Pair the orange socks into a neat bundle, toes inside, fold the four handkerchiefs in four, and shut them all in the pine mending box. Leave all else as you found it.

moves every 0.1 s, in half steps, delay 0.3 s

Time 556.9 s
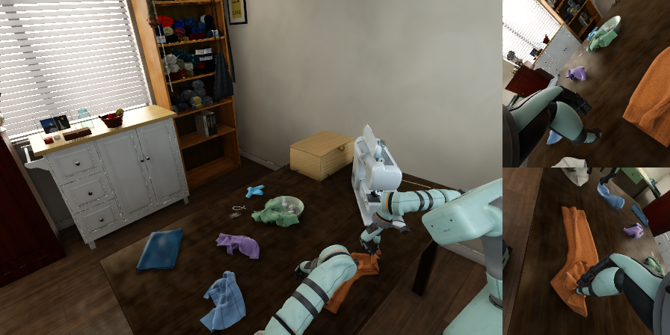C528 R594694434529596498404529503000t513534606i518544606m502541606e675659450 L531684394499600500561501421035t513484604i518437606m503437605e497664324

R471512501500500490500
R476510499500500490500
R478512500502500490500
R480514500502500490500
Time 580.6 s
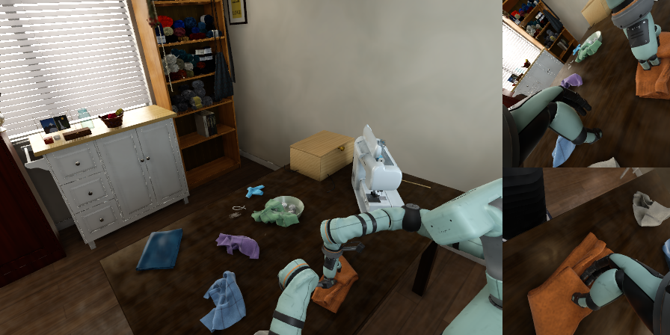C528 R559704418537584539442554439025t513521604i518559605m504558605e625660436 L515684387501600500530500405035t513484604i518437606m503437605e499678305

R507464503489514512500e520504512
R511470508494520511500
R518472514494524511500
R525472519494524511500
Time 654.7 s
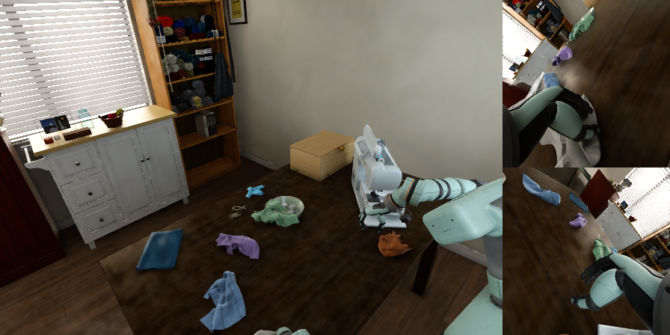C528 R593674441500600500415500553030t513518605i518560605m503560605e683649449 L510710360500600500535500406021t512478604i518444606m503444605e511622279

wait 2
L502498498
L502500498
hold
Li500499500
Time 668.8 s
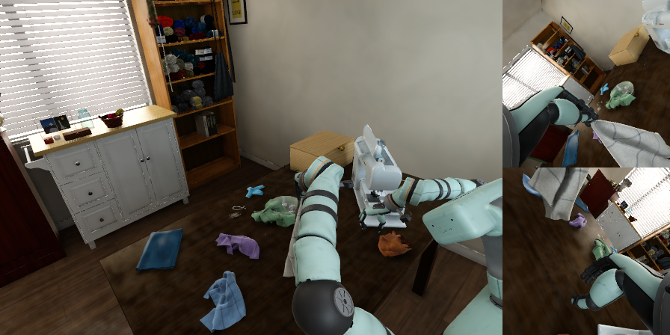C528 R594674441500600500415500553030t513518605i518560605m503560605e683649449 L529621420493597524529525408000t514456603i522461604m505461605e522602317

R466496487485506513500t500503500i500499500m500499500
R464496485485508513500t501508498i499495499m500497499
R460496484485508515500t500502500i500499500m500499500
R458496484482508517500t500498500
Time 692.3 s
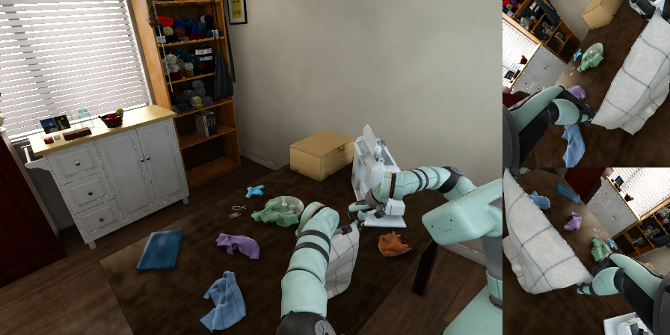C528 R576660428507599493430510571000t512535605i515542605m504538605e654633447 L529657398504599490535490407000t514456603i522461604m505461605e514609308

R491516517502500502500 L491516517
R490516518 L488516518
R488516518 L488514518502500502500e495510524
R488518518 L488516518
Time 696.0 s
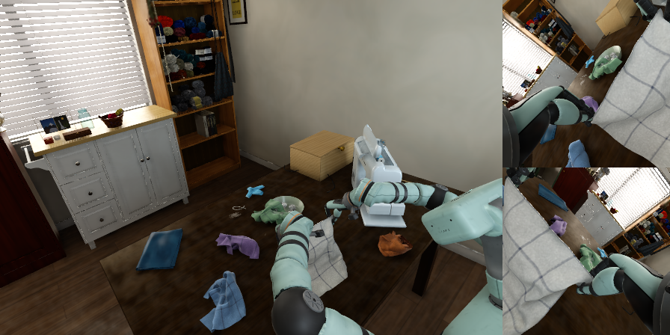C528 R561671450493600506430491571000t512535605i515542605m504538605e650651448 L514668420496600509535510407000t514456603i522461604m505462605e513613322

R494490509509500508500 L494492509509500504500
R496492511507500507500 L494494509509500504500
R496492511507500507500 L494494511511500504500
R494492511508500510500 L494494511509500504500
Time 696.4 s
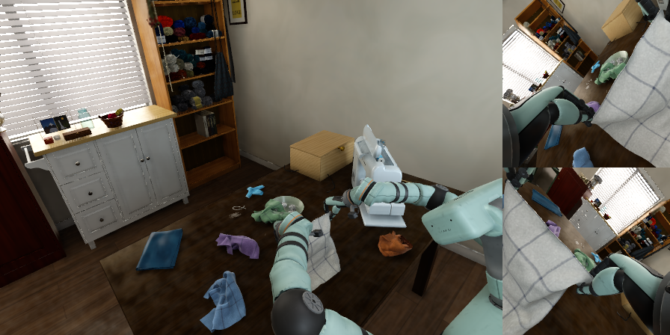C528 R559668453487598513431482570000t512535605i515542605m504538605e650651448 L512666423493598517535518408000t514456603i522461604m505462605e513613321

R494492509508500510500 L494494511509500504500
R494494509507500507500 L496494511509500504500
R494494511507500505500 L494496509509500504500
R496494511507500505500 L494496509509500504500
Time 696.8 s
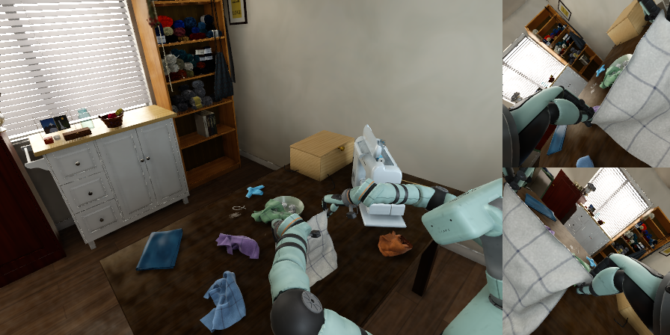C528 R557667456481597518432474569000t512535606i515542605m504538605e651653448 L510665426491597524534525409000t514456603i522461604m505462605e513614321

R496496509505500507500 L494496509507500503500e494514511
R496496509505500507500 L496496509507500503500e494514511
R495496507505500505500 L494496509507500503500e498508510
R497498507505500505500 L497496507508500502500
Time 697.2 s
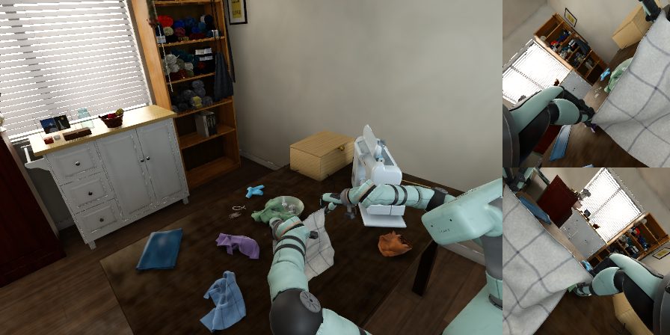C528 R556666459477595523433468567000t512535606i515542605m504538605e651654449 L509665429488595530533532411000t514456603i522461604m505462605e512615322

hold
R502496500
L502496498
hold
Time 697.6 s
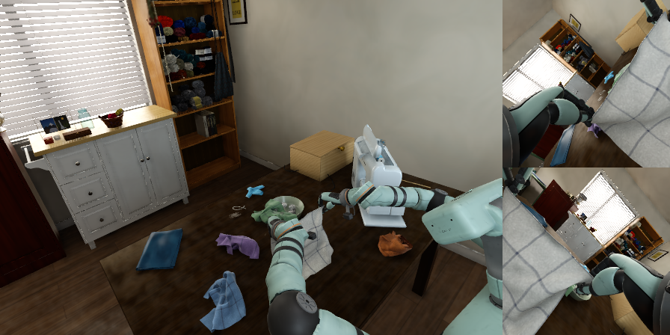C528 R554666461474593526435463566000t512535606i515542605m504538605e652656448 L507665431487593535533537413000t514456603i522461604m505462605e511617323

hold
hold
hold
hold
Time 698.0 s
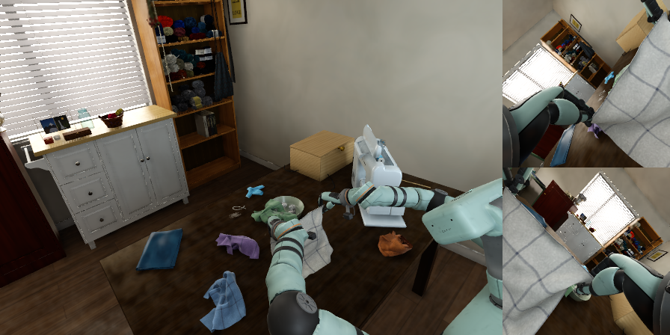C528 R554666461473593526435462566000t512535606i515542605m504538605e652656448 L507665431487593535533538413000t514456603i522461604m505462605e511617323

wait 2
R500504500502500502500 L500504500502500502500
R497512504505500505500 L497510504506500503500
R497516506505500505500 L497516506507500503500
R499518506505500505500 L497516506507500503500
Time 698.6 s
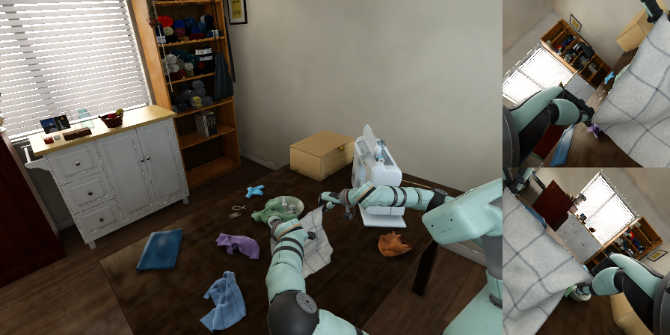C528 R554666461473593527435462566000t512535606i515542605m504538605e652656448 L507665431487593536533538413000t514456603i522461604m505462605e511617323

R497518506507500507500 L497518506507500503500
R497520506507500507500 L497520506509500504500
R497522506507500507500 L497520506509500504500
R497522507507500507500 L497522506509500504500
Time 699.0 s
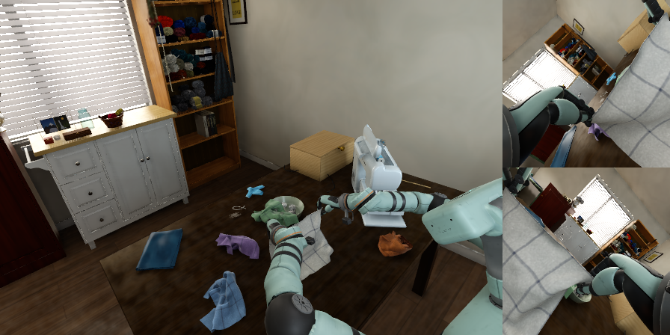C528 R553671463470590530437457564000t512535606i515542605m504538605e652660448 L506669433484590540531543415000t514456603i522461604m505462605e510619324

R497522507507500507500 L497522507509500504500
R497522506507500507500 L497520507509500504500
R497520506507500507500 L497518506510500502500
R499518506507500505500 L497516504508500502500t499508502i496497501m499492503
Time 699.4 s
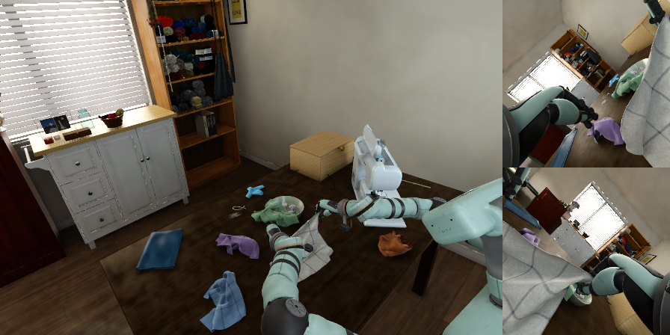C528 R552676465465587535439451562000t512535606i515542605m504538605e654665448 L505675435482587546530550419000t513455603i521462604m504465603e508624325

R499516506507500505500 L497514504507500503500
R499514504505500505500 L497512504507500503500
L500508502
Lt500507501i500501500
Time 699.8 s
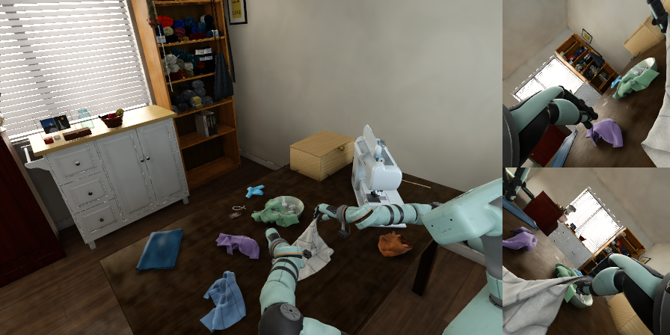C528 R550681467461583539441445559000t512535606i515542605m504538605e655670447 L504679437481583552529555422000t513456603i520459605m504466602e507630326

R502498498 Li501500500m499492505
Lt499507501
Lt499507501i501498501m498492505
Li501498500
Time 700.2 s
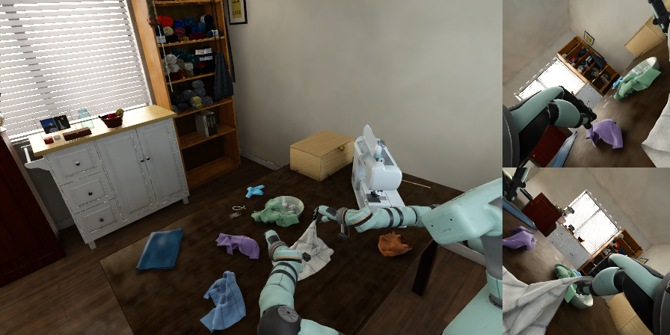C528 R550683467460582541442443558000t512535606i515542605m504538605e655672447 L503681437480582554529558423000t512456602i518458605m504466601e506632327

Lt498506500
Lt498504500i501499500m498492505
hold
L500492498i501498501e504494509
L493484495500498502500i501498501m497492505e505488505
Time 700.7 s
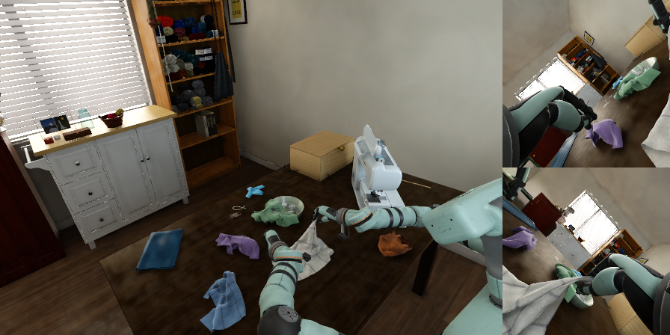C528 R550683467460582541442443558000t512535606i515542605m504538605e655672447 L503681437480582554529557423000t512457601i519460604m504467600e506632327

L486474489501494504500t497504500e503486496
L477460481503492507500i501498501e502480490
L468450475501490506500i501498501m497492506e505474483
L463440468503486507500t496505501i502498501e507466477
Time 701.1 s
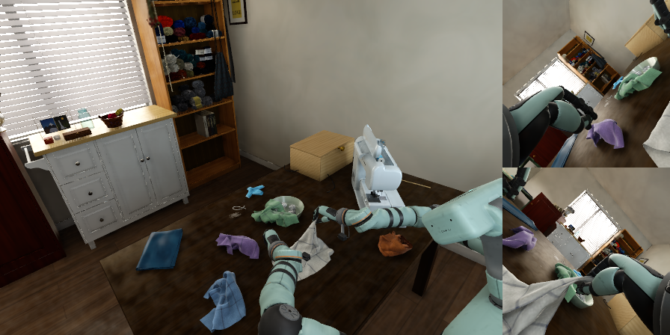C528 R550683467460582541442443558000t512535606i515542605m504538605e655672447 L502680437479582554529558423000t512457600i520460605m504467600e506631326

L457434461503484507500e507466473
L452424452505482507500i501498501e509464465
L450422441505478505500t496505500e509468455
L448422433506476501500e508472449
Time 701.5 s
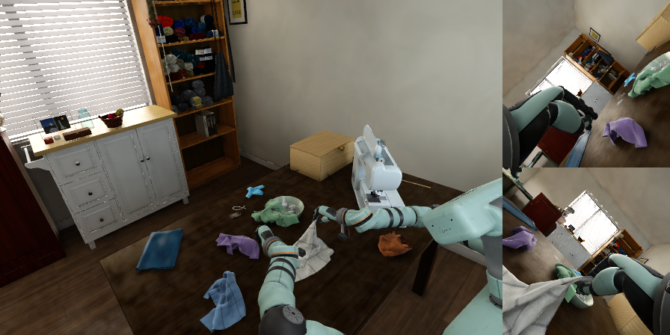C528 R550683467460582541442443558000t512535606i515542605m504538605e655672447 L495670432471580553532560427000t512458599i521460605m504468600e507625321

L449424425506474499500e509476443
L453430418507474495500t495505501i501498501e509482441
L459444417508476489500e506496438
L467458418509478483500e504506440
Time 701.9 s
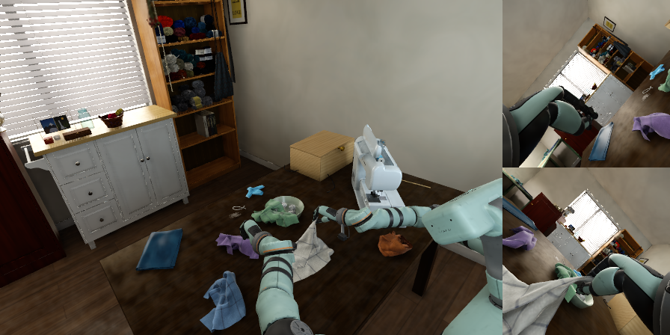C528 R550683467460582541442443558000t512535606i515542605m504538605e655672447 L483653420461576551541564435000t513458599i521459605m504468600e508618309

L478474422508480479500e501516443
L491488433509486475500e497524451
L498504445505490473500e493534460
R502496498 L500518457501494472500e487542473
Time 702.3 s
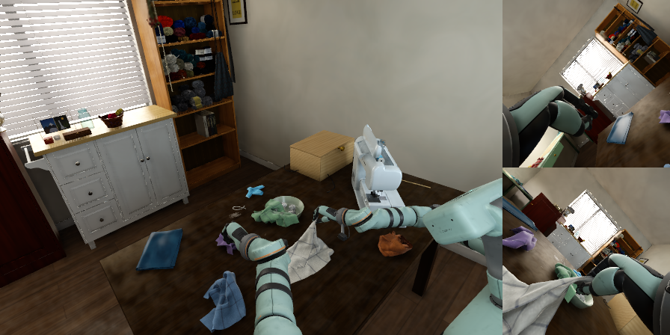C528 R550683467460582541442443558000t512535606i515542605m504538605e655672447 L473641402458576549557564448000t513458599i522458606m504469600e509617293

L497532471497498475500e482550486
L495546485490504478500e477554502
L498560502483512480500e471562521
L510562520479520484500e470562537
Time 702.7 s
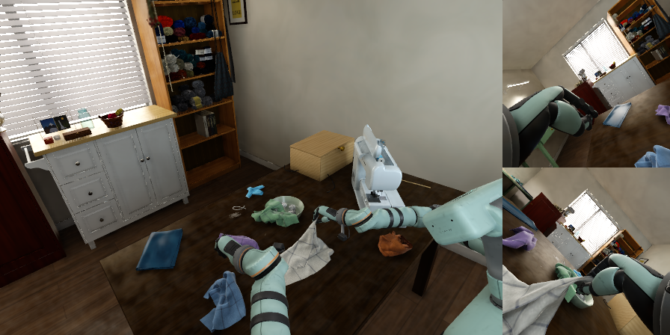C528 R550683467460582541442443558000t512535606i515542605m504538605e655672447 L472643390471582550572553456000t513458599i522457606m504469600e506628283

L525566538476528487500e467568557
L542556557475536493500m497491505e469560574
L556544566476540497500e475550579
L567532566478542500500e482532582
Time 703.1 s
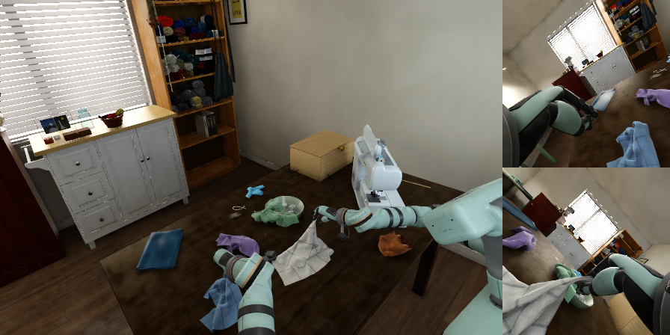C528 R550683467460582541442443558000t512535606i515542605m504538605e655672447 L471656390488590541575536444000t513458599i522457606m504469600e501641286

L569524562479540502500e488520581
L569512556482538507500e494508574
L564508547484536507500e497504567
L554502539489530506500i500501500e501500559
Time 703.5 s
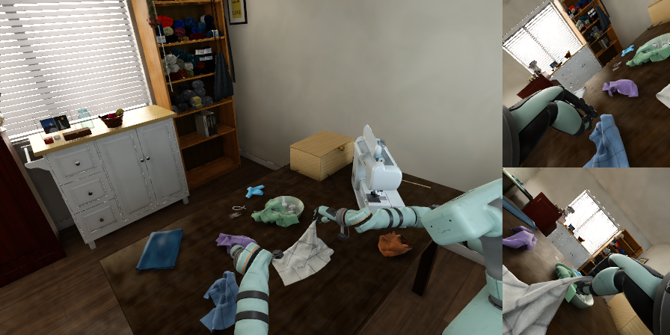C528 R550683467460582541442443558000t512535606i515542605m504538605e655672447 L483668404501597525556520419000t513458598i522457606m504468600e496650302

L543500529491524506500e503500549
L535496519493518507500i499501500e503498537
L522496510497510504500e501500525
L509496504500504500500
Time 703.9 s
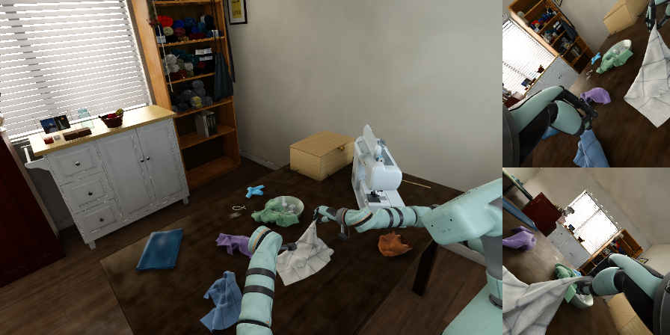C528 R550683467460582541442443558000t512535606i515542605m504538605e655672447 L497671414500599512531511406000t513458598i522457606m504468600e495650316

L502496500500502500500
hold
R502496498
Li500501500
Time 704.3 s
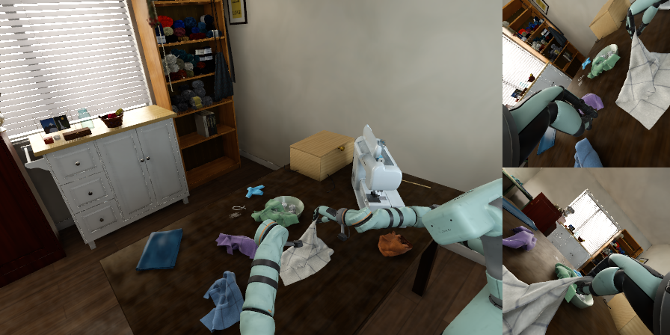C528 R550683467460582541442443558000t512535606i515542605m504538605e655672447 L501671417498600508522509403000t513458598i522457606m504468600e496650320

R500490498 L502496498500500498500t495508502i500498501m497489506
R501480496498500498500 L501496496501498496500t494515502i501492501m497483506
R500474492496500497500 L499494494501498496500t494523503i500485503m496476507
R500472492496500497500 L499494494503500494500t494523502i499486501m498477505
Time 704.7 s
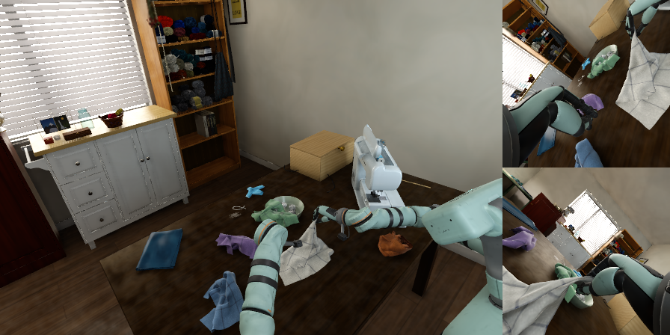C528 R550683467460582541442443558000t512535606i515542605m504538605e655672447 L501671417498600508521509403000t513458598i522457606m504468600e496650320

R500470492496500497500 L499494494503500494500t498514501i498490500
R500468492495500495500 L501494494501500494500t501505501i498495499
R500468492495500495500e488474500 L501494494502500492500t502501502i499495499m501498499
R500466492497500495500e488474500 L499494494502498492500t503499502i499495499
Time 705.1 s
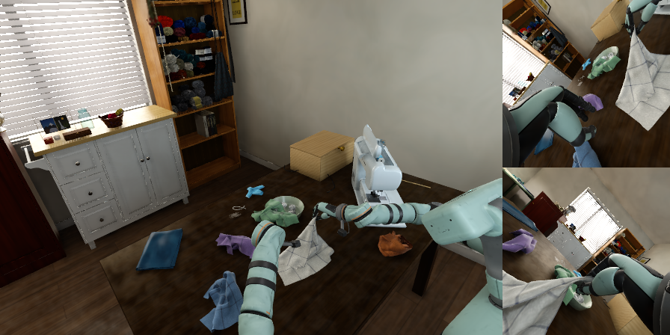C528 R549678466461584539441445560000t512535606i515542605m504538605e653669447 L501671416502599510523509403022t507479601i522443608m501446606e495650319

R500464490497500495500e486476499 L499494494502498492500i499496499
R500464490495500495500 L501494494502500492500i499496498
R500464490494500497500 L501492494503500493500t501499501m501500500
R500462488494500497500 L501492494503500493500t501499501i500498498
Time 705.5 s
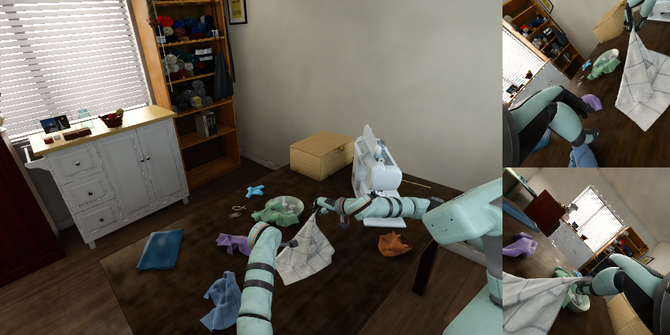C528 R549671464465586536439450561000t512535606i515542605m504538605e651664447 L501670415508599511524509403026t510481603i519443608m502443605e495649317

R500460488495500495500 L503492494502500492500t501499501i500501498
R500462488495500493500 L503492494502498492500
R500460488495500495500 L503494494502498490500t501499501i499502499
R500458488496500497500 L503494494502498490500
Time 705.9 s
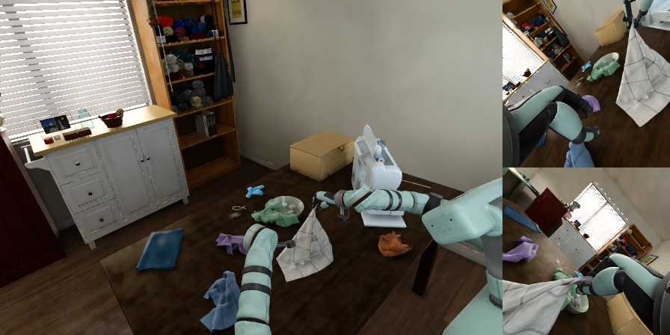C528 R548664462467589532437454563000t512535606i515542605m504538605e648659447 L500669414514598513524509403026t511480604i519440607m503442605e495649315

R501460486496500497500 L503492494502496488500
R503460486498498498500 L505490495502496488500
R503460486498498498500 L505492495502496488500
R503460486496500497500 L505492495502496488500
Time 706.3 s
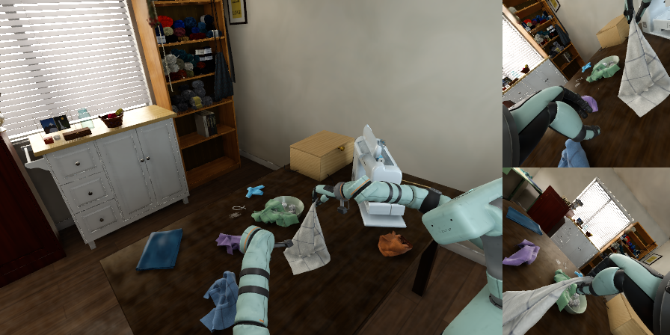C528 R548656459471591529436459565000t512535606i515542605m504538605e644653446 L501668413521597514527508404024t512479605i518442605m503442605e495649314

R503460486 L505492495502498488500
R503462486498498498500 L505492495500498488500
R503462486498498498500 L505492495500496488500
R503462486498500498500 L505492497502496488500
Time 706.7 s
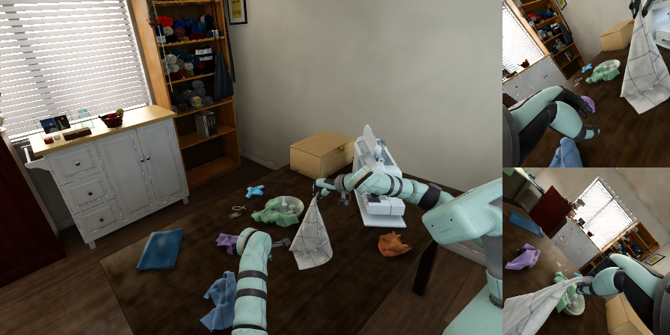C528 R548647456472592527435461565000t512535606i515542605m504538605e642647445 L502667412530594516530507405024t512479605i518442605m503442605e495649312

R503464486496500497500 L507492497502496488500
R503464486 L507492495502496490500
R505466487498498500500 L507492495502498490500
R505468487498498498500 L507492497502498490500
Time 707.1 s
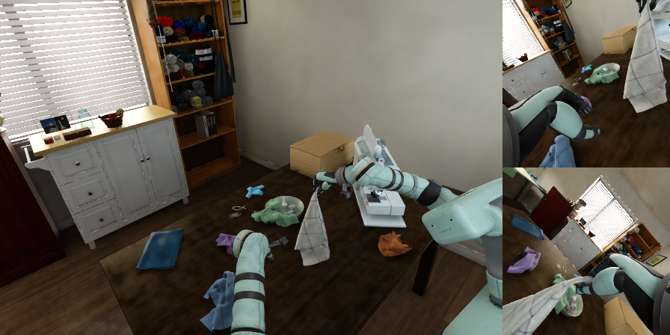C528 R547640453474593525433464565000t512535606i515542605m504538605e639642444 L502666412538591518533505406024t512479605i518442605m503442605e495649311

R505468487498498498500 L507492497500496490500
R505468487498500498500 L507492497500498490500
R505470487498500500500 L509492498502498492500
R504474489498500500500 L509494498502498492500
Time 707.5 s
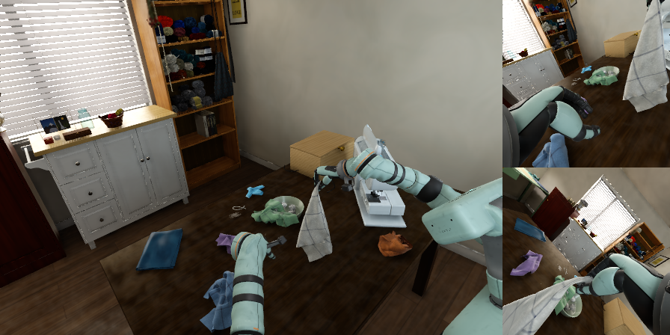C528 R548633451475594523432466565000t512535606i515542605m504538605e638637442 L503665411545587520536503407024t512479605i518442605m503442605e495650309

R504474489498500498500 L507494497502498492500
R504476489498498498500 L507494497502498492500
R503482493
L504494499500498498500
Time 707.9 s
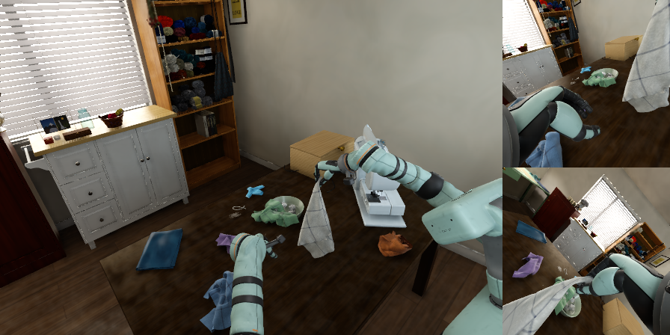C528 R548627448477595522431468565000t512535606i515542605m504538605e636632440 L505664411551584521538501407024t512479605i518442605m503442605e495650309

hold
R504496499
hold
hold
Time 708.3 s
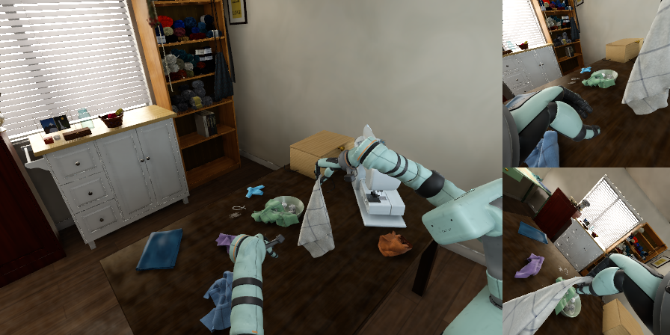C528 R548625447477595521431469565000t512535606i515542605m504538605e635630439 L505664411553582523539500408024t512479605i518442605m503442605e495650308

hold
hold
hold
hold
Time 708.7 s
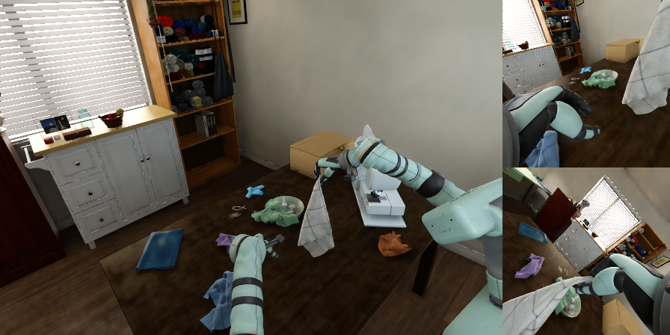C528 R548625447477595521431469565000t512535606i515542605m504538605e635630439 L505664411553582523539500408024t512479605i518442605m503442605e495649308

R504496499
hold
hold
hold
hold
